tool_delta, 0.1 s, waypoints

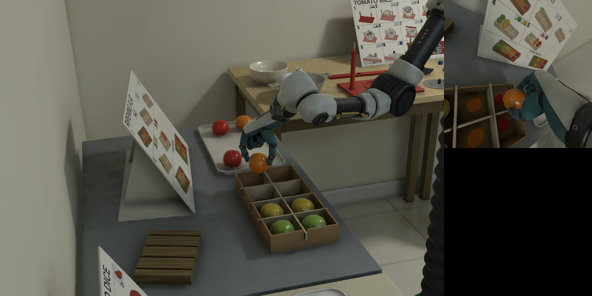R 64 649 1337, 0 100 0, -90 0 43, 29, tips 15 17 124, 15 76 125, 6 45 63, -10 43 56, -22 42 51. Base. Camera 749, -2 42 91, 100 5 0

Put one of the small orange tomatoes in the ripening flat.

R559471500500500510485t501511498i501488498m500499501r500499500l500500500 B500500500
